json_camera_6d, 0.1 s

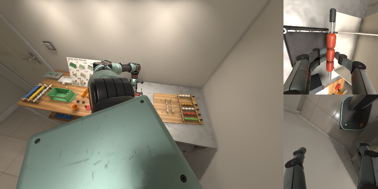R 271 621 386, 2 70 72, -47 -63 63, 126, tips 0 -75 146, 12 74 147, -12 74 147. L -73 -9 873, -8 91 42, -16 40 -90, 16, tips 0 17 145, 12 -17 147, -12 -17 147. Base. Head 66 52. Camera 1659, 0 -61 -79
{"right": {"position": [0.271, 0.621, 0.386], "rotation": [-0.884, 0.347, -0.312, -0.467, -0.626, 0.625], "gripper": 0.126, "thumb": [0.000, -0.075, 0.146], "index": [0.012, 0.074, 0.147], "middle": [-0.012, 0.074, 0.147]}, "left": {"position": [-0.073, -0.009, 0.873], "rotation": [0.984, 0.136, -0.112, -0.158, 0.400, -0.903], "gripper": 0.016, "thumb": [0.000, 0.017, 0.145], "index": [0.012, -0.017, 0.147], "middle": [-0.012, -0.017, 0.147]}, "base": [0.000, 0.000, 0.000], "head": [1.149, 0.916]}

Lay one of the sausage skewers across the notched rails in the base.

{"right": {"position": [0.271, 0.621, 0.386], "rotation": [-0.884, 0.348, -0.312, -0.466, -0.626, 0.625], "gripper": 0.126, "thumb": [0.000, -0.075, 0.146], "index": [0.012, 0.074, 0.147], "middle": [-0.012, 0.074, 0.147]}, "left": {"position": [-0.082, 0.010, 0.900], "rotation": [0.986, 0.119, -0.116, -0.155, 0.402, -0.902], "gripper": 0.001, "thumb": [0.000, 0.005, 0.141], "index": [0.012, -0.007, 0.143], "middle": [-0.012, -0.008, 0.144]}, "base": [0.000, 0.000, 0.000], "head": [1.146, 0.916]}
